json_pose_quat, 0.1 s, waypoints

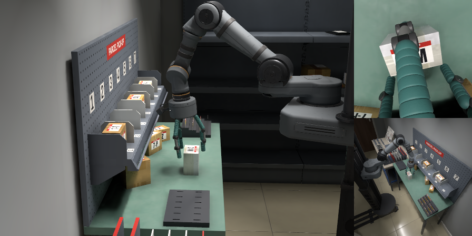R 511 87 83, -11 -4 -99, -77 63 6, 100. Camera -175 1602 706, 42 -86 -29, -90 -43 -1
{"arm": {"position": [0.511, 0.087, 0.083], "rotation": [0.058, 0.430, -0.901, -0.006], "gripper": 0.100}}

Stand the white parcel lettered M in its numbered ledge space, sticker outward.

{"arm": {"position": [0.510, 0.088, 0.081], "rotation": [0.055, 0.429, -0.902, -0.007]}}
